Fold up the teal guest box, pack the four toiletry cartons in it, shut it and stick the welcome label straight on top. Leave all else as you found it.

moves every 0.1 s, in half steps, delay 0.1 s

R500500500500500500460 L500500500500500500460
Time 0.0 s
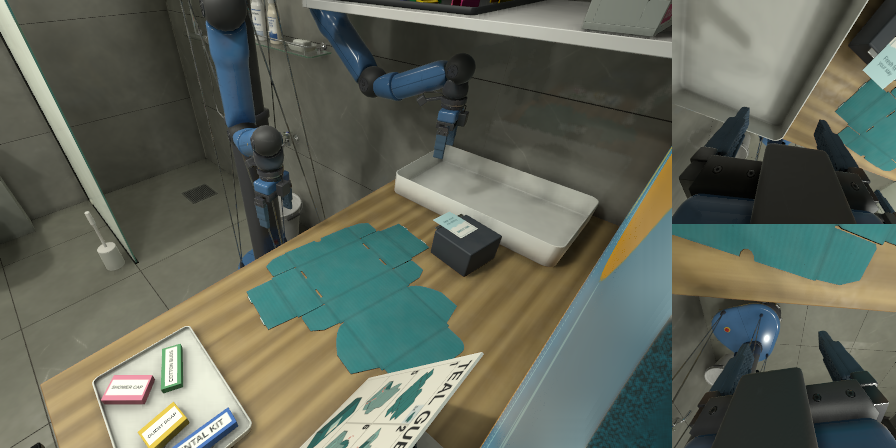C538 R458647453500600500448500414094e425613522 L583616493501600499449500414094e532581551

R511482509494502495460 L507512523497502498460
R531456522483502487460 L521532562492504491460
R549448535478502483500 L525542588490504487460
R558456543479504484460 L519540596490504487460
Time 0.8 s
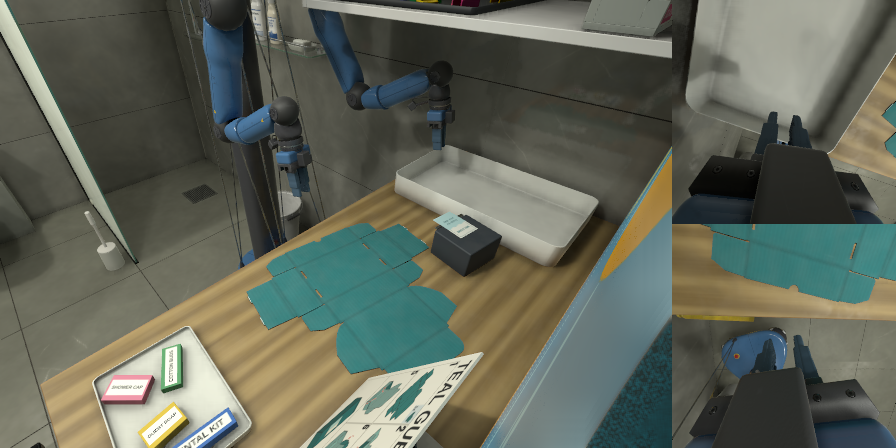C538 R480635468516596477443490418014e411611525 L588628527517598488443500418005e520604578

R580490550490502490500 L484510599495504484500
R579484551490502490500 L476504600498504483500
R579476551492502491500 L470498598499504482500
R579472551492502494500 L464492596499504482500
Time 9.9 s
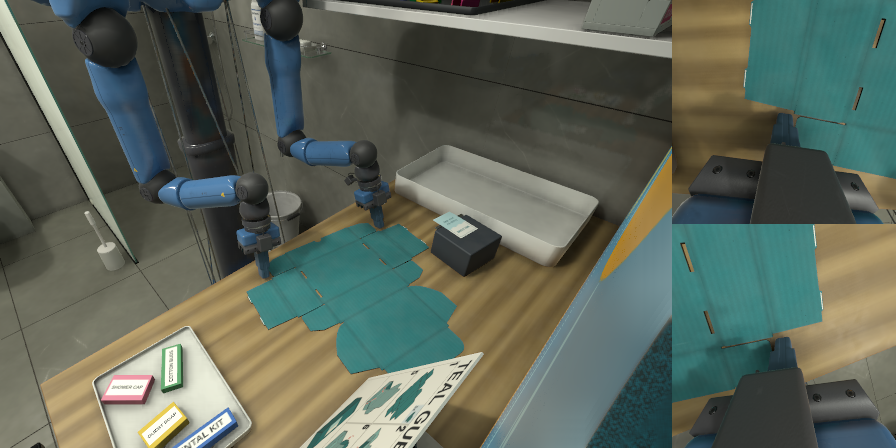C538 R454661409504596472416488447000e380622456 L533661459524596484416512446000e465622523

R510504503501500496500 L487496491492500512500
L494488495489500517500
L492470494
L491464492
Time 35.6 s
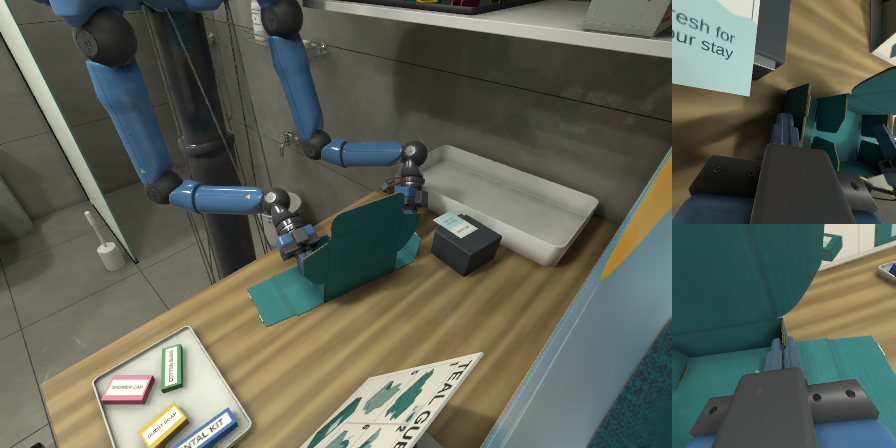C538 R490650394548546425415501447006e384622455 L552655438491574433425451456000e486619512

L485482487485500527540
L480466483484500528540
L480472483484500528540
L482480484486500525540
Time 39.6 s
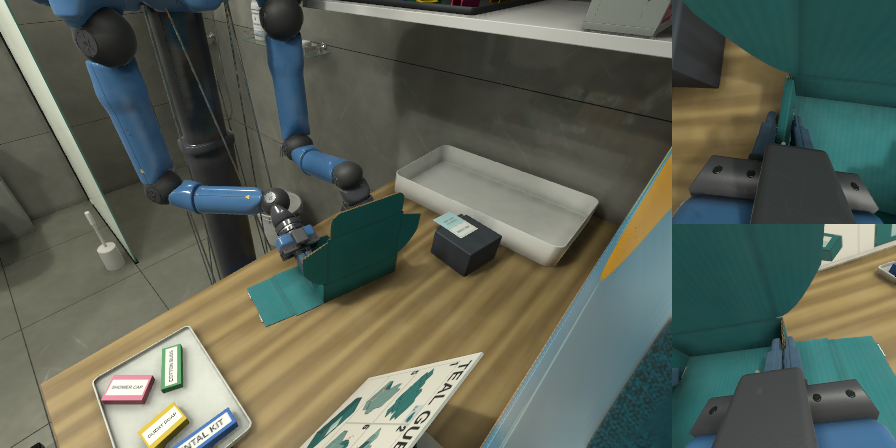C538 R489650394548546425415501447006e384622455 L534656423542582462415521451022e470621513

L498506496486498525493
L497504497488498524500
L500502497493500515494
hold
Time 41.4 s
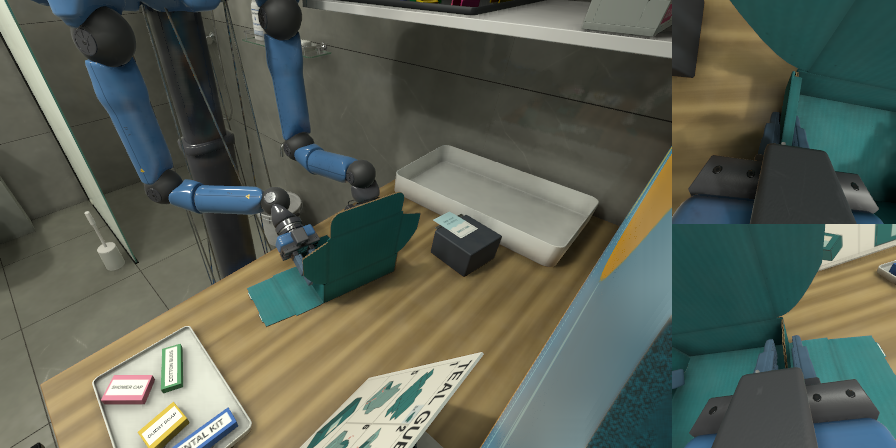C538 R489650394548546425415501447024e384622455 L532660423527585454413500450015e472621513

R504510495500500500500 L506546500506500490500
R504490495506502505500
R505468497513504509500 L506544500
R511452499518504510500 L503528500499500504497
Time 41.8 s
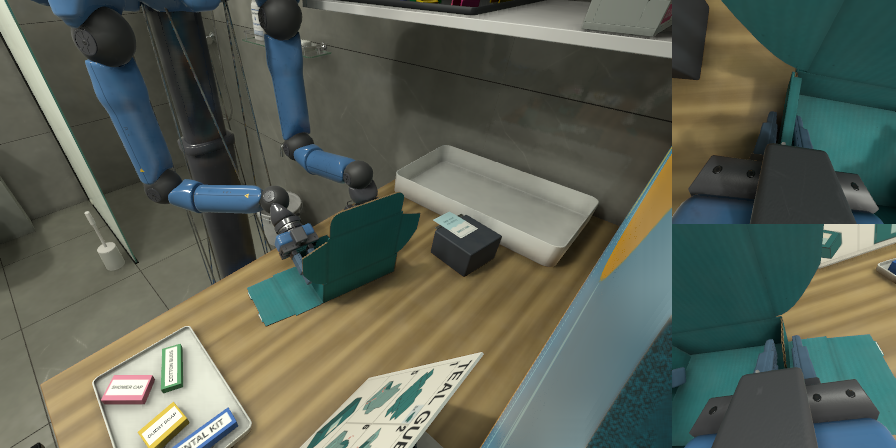C538 R489649394546549426415500447024e384622455 L533660423530584456414505450021e472621513

R504454498520504514497 L500514497495500509500
R473474482520502514496 L501510498496498505497
R438496468521502513500
R422514465521502515497 L500510500498500499497
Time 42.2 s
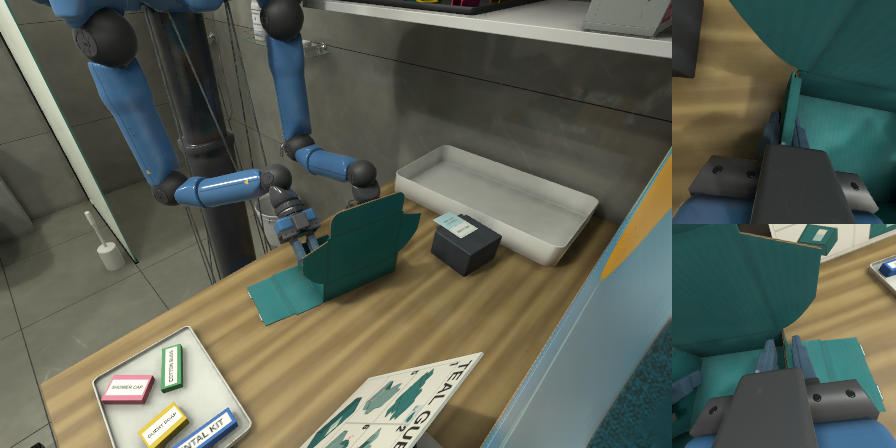C538 R487640393539563433414500449020e388622453 L533660423526585454414499450016e472622514

R425524468521500518500
R432534471522502521497
R437542475522504524500
R439546479523504525497 L500510500
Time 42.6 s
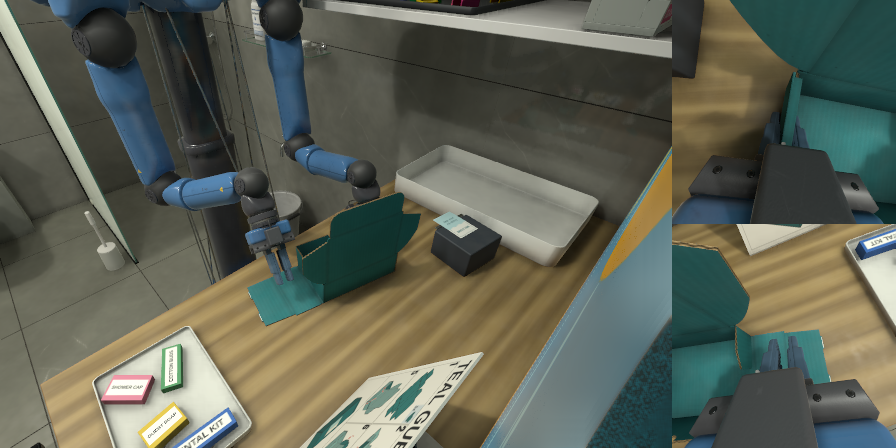C538 R470645386530578445414497450014e385622453 L533660423526585454414500450015e472621514

R439546479522502527500
R437544478520502525497
R440540481520502523500
R464524490514502515497
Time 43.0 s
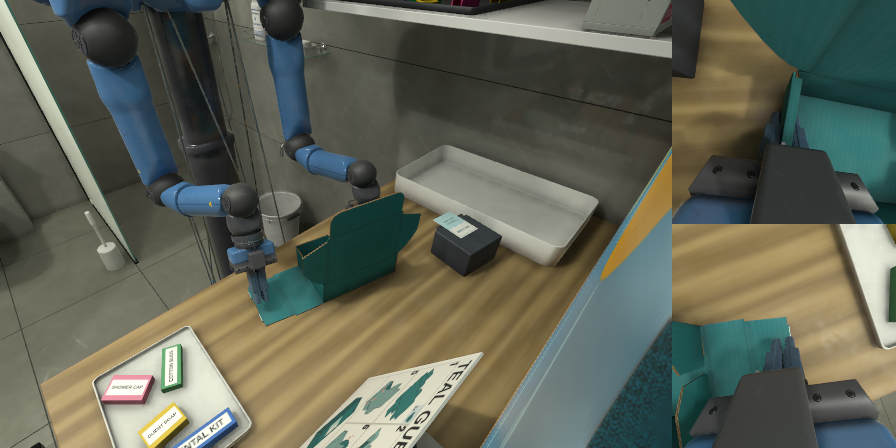C538 R456655381512590459414489450006e386622451 L533660423526585454414500450015e472621514

R490508497
hold
hold
hold
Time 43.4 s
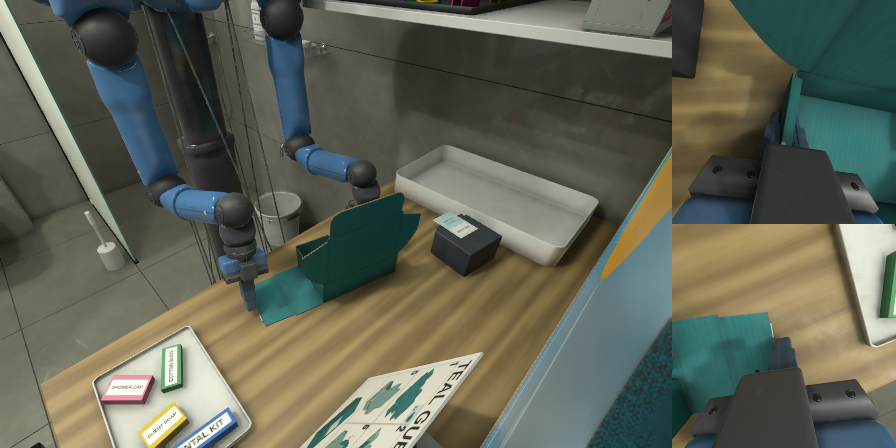C538 R451658380506593465414487450000e387622450 L533660423526585454414500450015e472621514

hold
hold
R504502498
hold
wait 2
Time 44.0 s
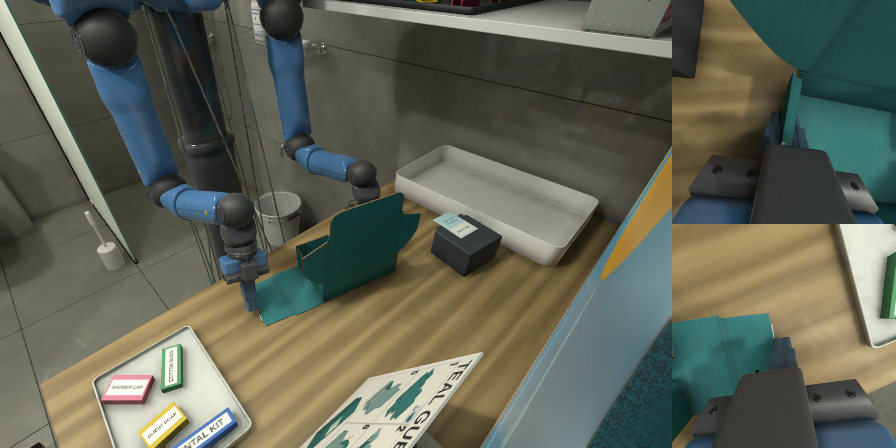C538 R451658380506593464414487450000e388622450 L533660423526585454414500450015e472621514

R500514503499502502500
R499526507499504502500
R505518510501502496500
R513504509505502491500
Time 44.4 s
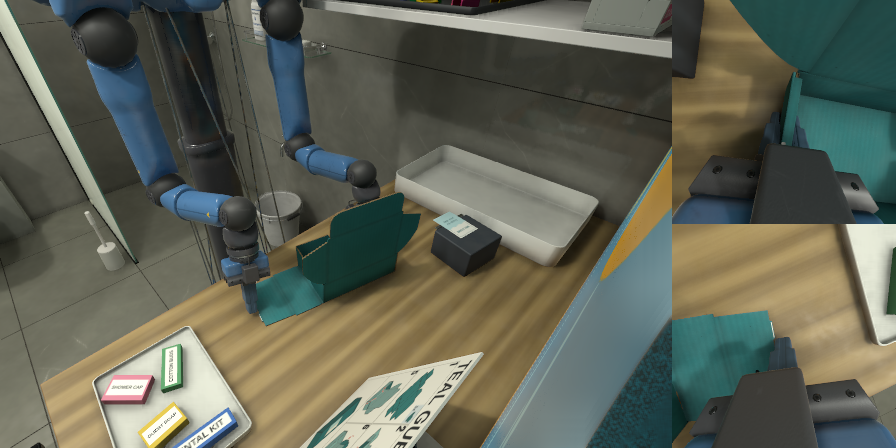C538 R451661381505593464414486452000e387622451 L533660423526585454414500450015e472621514

R512496505509500487500
R507486501510500479500
R507466504501500474500
R515450507489500472500
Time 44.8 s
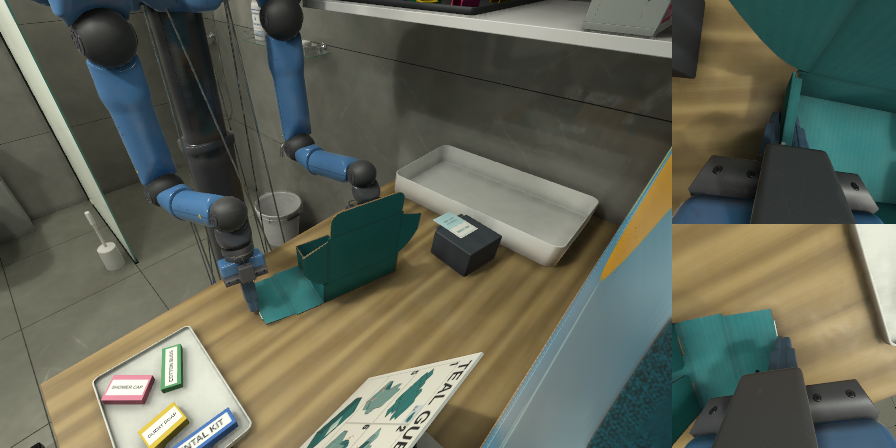C538 R452659381517593468412499452000e385622452 L533660423527585454414500450015e472621514

R527448515492500469500
R539452522497500466500
R550466527503502463500
R553486530508502462500
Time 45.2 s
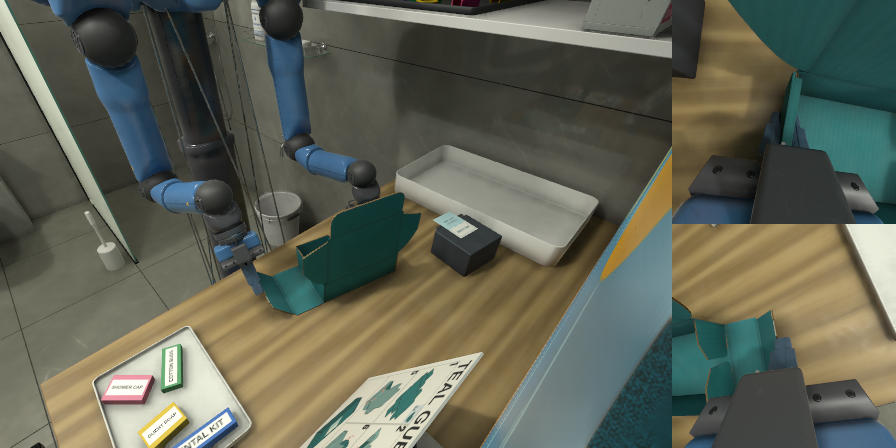C538 R458648385538585463414517452000e380622457 L533660423527585454414500450015e472621513

R541510519514500465500
R523532507517500467500
R508554497516500472500
R504562493512500476540
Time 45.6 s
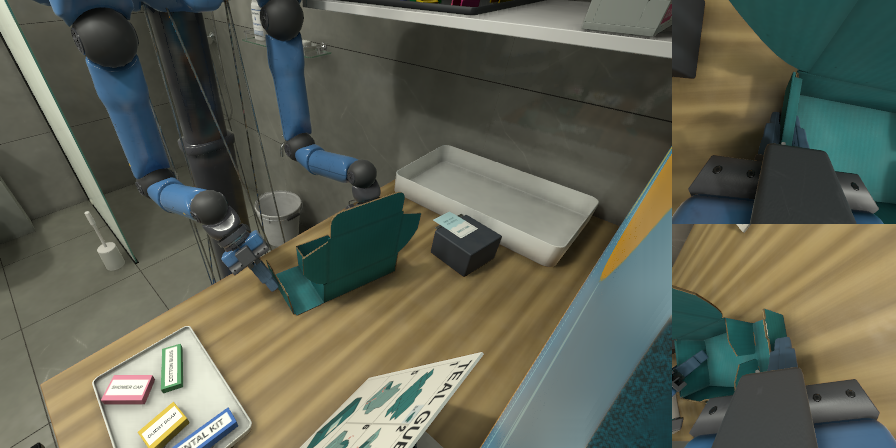C538 R465652388558576472421544456000e376622460 L533660423526585454414500450015e472621514

R510524498512500476540
R519480508515500473540
R522468511516500472540
R525474511516498472540
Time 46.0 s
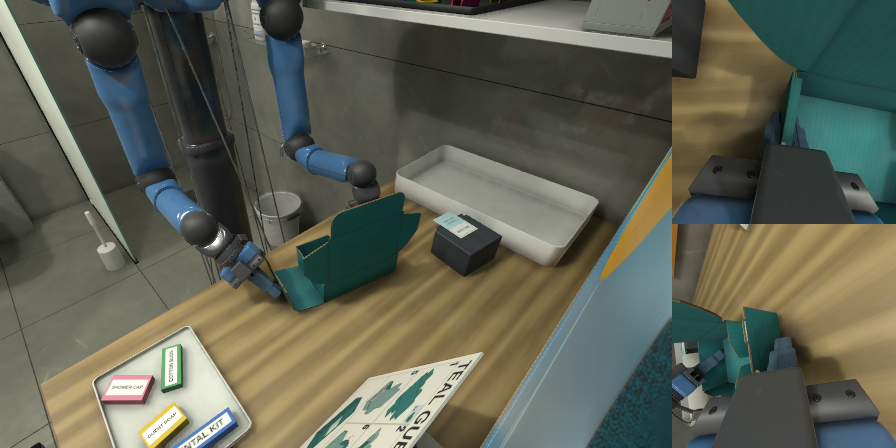C538 R467654388572566479432563462006e375621463 L533660423527585454414500450015e472621514

R523480509514498475540
R525486508511500481530
R534490513511500481500
R544490516511500481500
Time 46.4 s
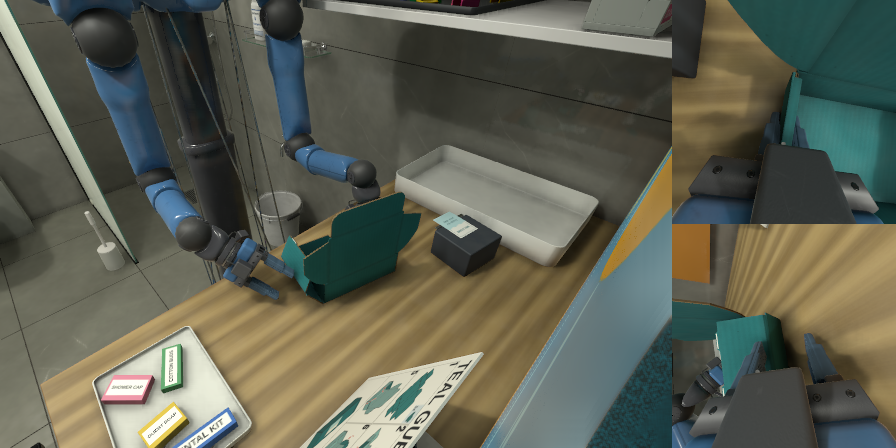C538 R472649391583554486445578469058e375621463 L533660423527585454414500449015e472621513

R544484519506500490500
R541476519499500502500
R543478521493500515500
R541486522488500524500
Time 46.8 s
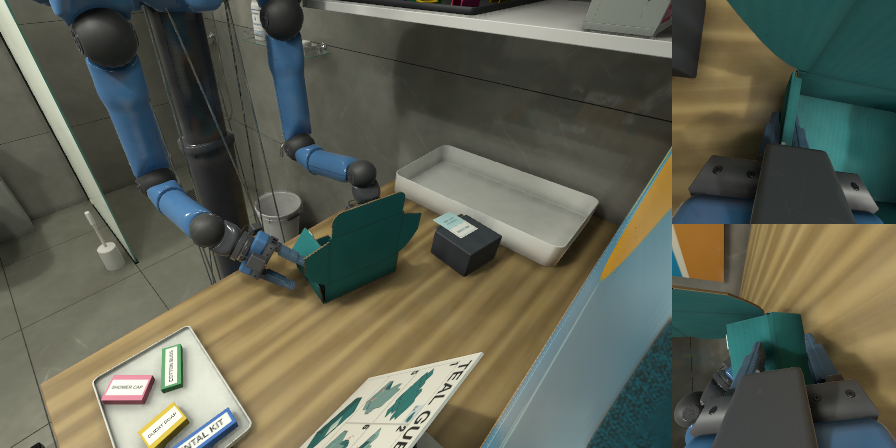C538 R481645395586550487448581471057e376622461 L533660423527585454414500449015e472621514

R538496520484500528500
R534504516481498531500
R524506512483498533500
R515508507483500533493
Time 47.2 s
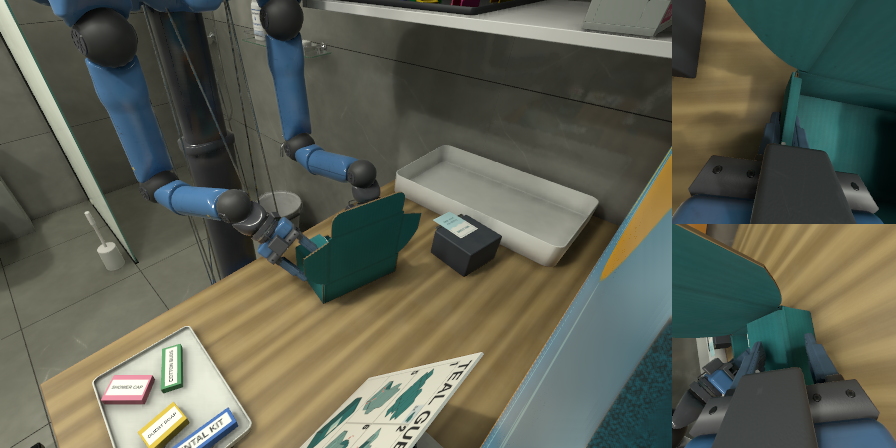C538 R488645399573566480433563462058e380622456 L533660423527585454414500449015e472621514

R510510503483500533500
R507512501483500533500
R505518497483500533500
R505522494485500530500
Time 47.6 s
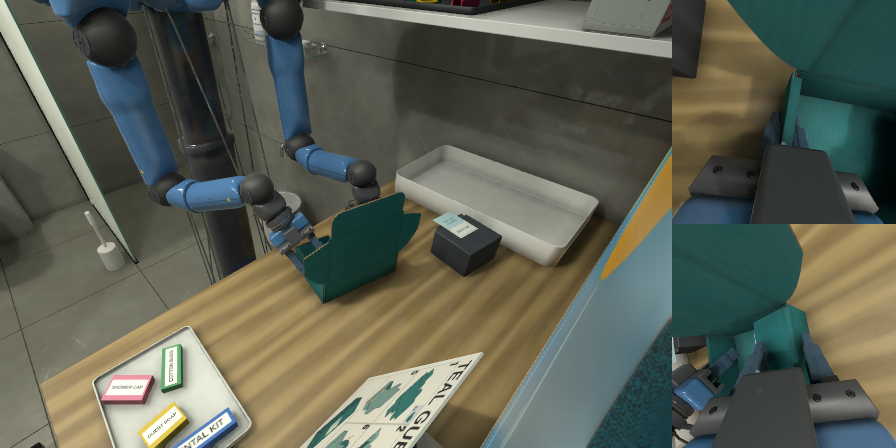C538 R490646400555578469420539455051e388622452 L533660423527585454414500449015e472621514

R502516494492500519500
hold
hold
R502514494493500515493
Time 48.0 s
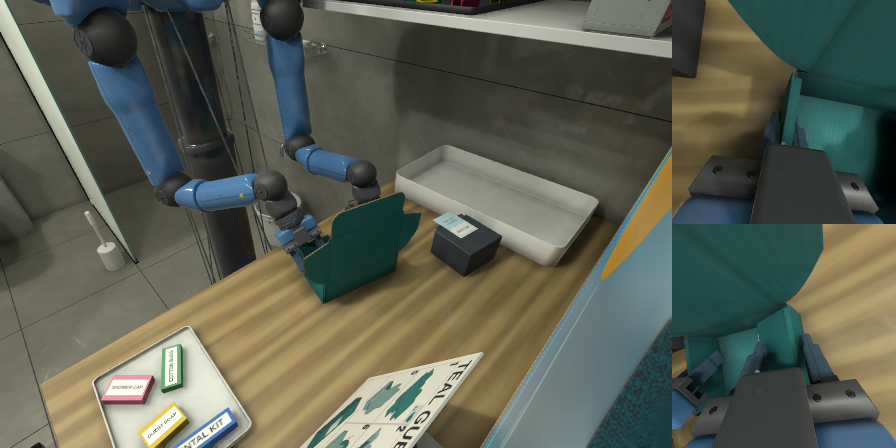C538 R491648400546582465416528453051e393621450 L533660423526585454414500449015e472621514

R502526491485500527500
R502526491481500531500
R497526495483500533500
R491524492483500533500
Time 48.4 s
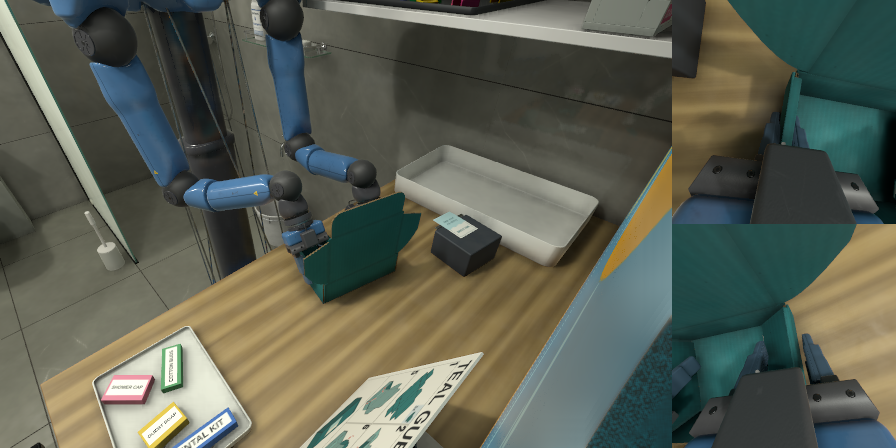C538 R491653398530584456413505451044e398620449 L533660423527585454414500449015e472621514

R485526490483500533493
R482526490484500531500
R481522489484500528495
R485516490489500519500
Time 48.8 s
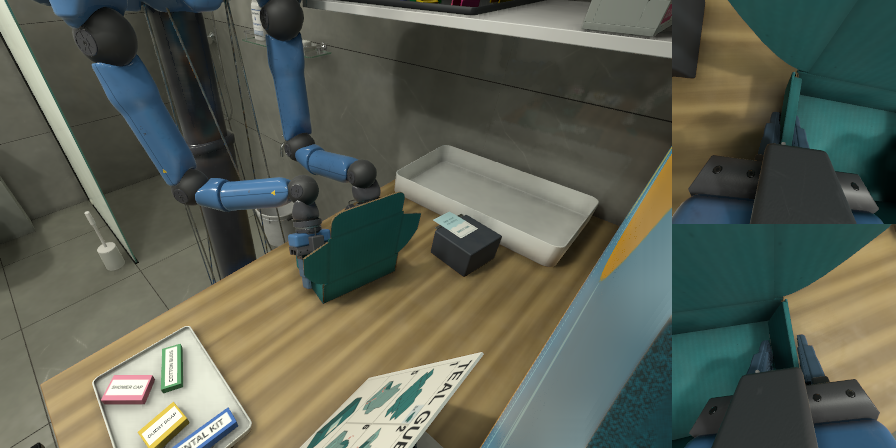C538 R488658397510583445415479452036e404619449 L533660423526585454414500450015e472621514

R491510495495502509493
R495502496499502504500
R495496496
R497494497501502498493
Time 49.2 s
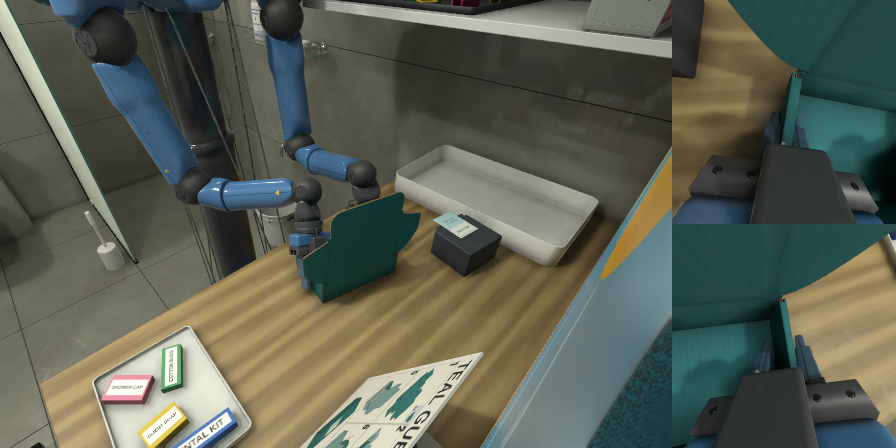C538 R486658396506582442416473453031e406618449 L533660423526585454413500450014e472621513

R498496496504502493500
R501496498507502485500
R504496498511502478493
R504498498512500474500
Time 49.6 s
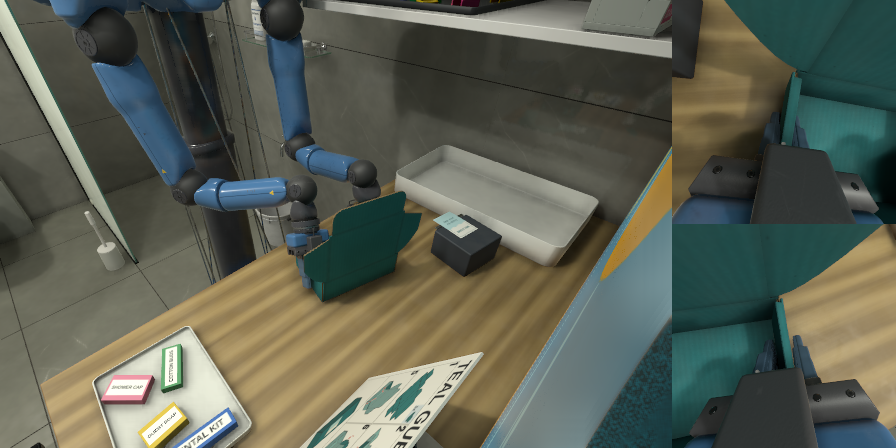C538 R487657396513584447414483452023e404619449 L533660423525585454413499450015e472621514

R504498498511500475493
R503498500507502485500
R500496497502502494494
hold
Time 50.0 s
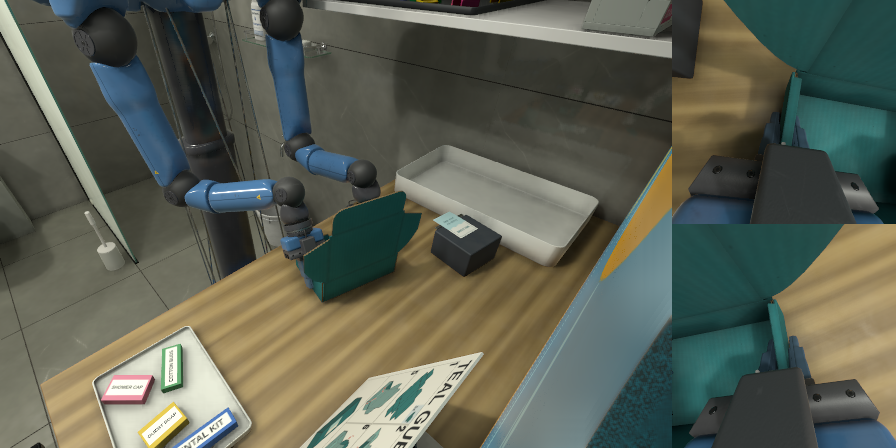C538 R487657397525585454412499452015e398620449 L533660422525585454413499450015e472621514

R501498498498500499500
R501498498498500499495
R501498498500500497495
R501496498500500497504
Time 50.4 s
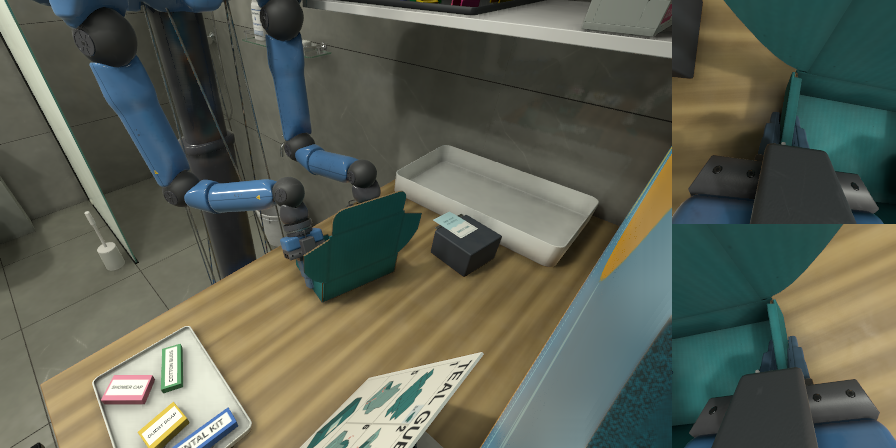C538 R487657397525585454413499451014e398620449 L533660422526585454413499450015e472621514

hold
R501500498500500500500 L501500498500500500500
hold
hold
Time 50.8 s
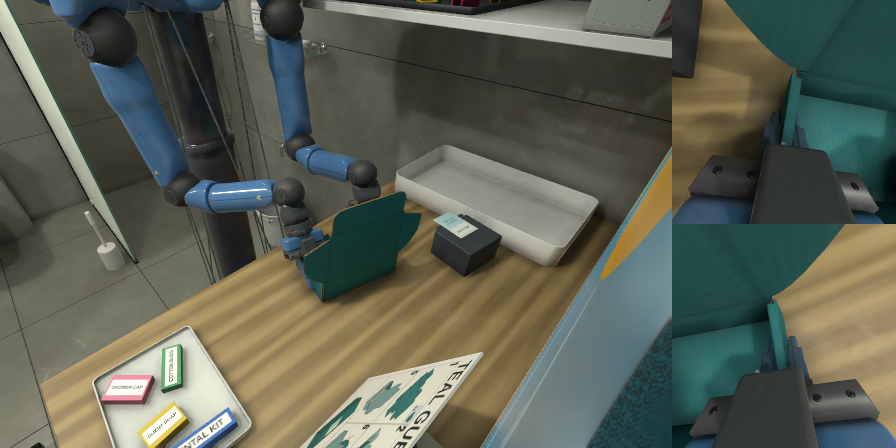C538 R487657396525585454413499451014e398620449 L533659422525585454413499450015e472621513

hold
hold
R500506503501502498508 L499500502
R499514502501502496500
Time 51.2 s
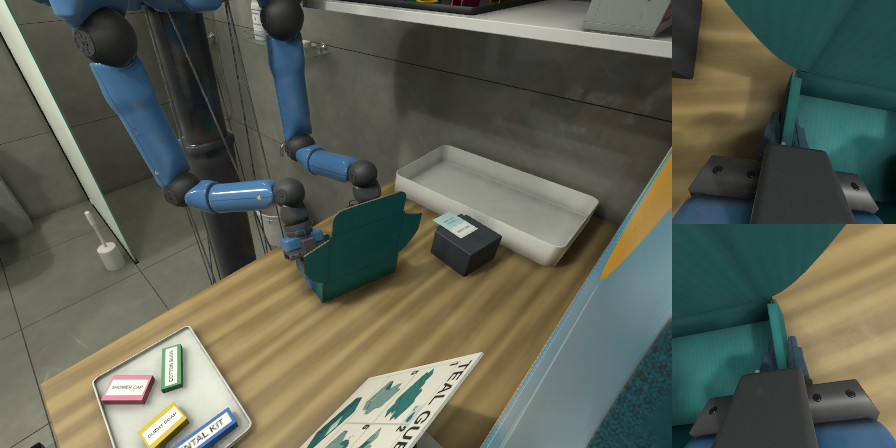C538 R488658396525585453413498451013e398620449 L533660422525585454413499450014e472621513

R500524500
R498530499
R498540499500502500508
R498548499
